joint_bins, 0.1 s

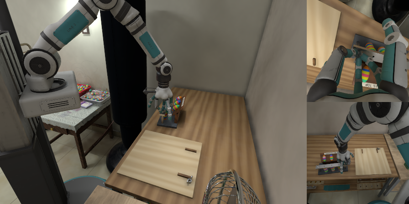R joints 6 42 103 0 35 -20, 590 -52 106, 1 0 -100, 97 24 0, 11, tips 0 -13 145, 89 -29 145, 9 10 146, -6 13 145, -89 -29 145. Torso joints 744. Camera 169 -811 612, 38 80 -46, 90 -43 1

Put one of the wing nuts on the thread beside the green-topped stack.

128 128 128 129 127 160 0 128 128 128 128 128 128 128 128 128 128 128 128 128 128 128 128
